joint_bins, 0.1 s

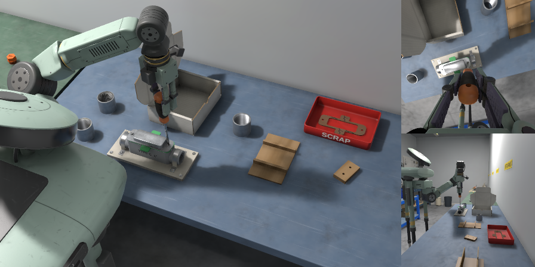R joints -54 113 53 109 53 113 -54, 571 -50 238, 1 0 -100, -28 -96 0, 31. Torso joints 590. Base. Camera -342 -640 1249, 61 32 -72, 43 -90 -5

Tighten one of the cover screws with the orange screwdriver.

127 128 128 129 128 127 171 0 129 128 128 128
